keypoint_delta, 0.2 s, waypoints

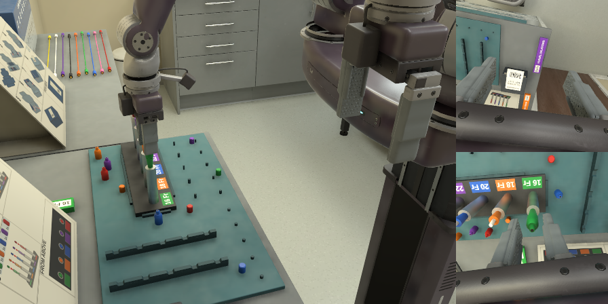R -158 471 773, 0 100 1, 41 1 -91, 31. L 165 237 430, 0 100 -1, 30 -1 -95, 94. Base. Camera 644, 1 54 84, 100 -1 0

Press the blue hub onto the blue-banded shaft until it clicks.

R502480498506500504491501499 L501500500499500500499500500 B500500500
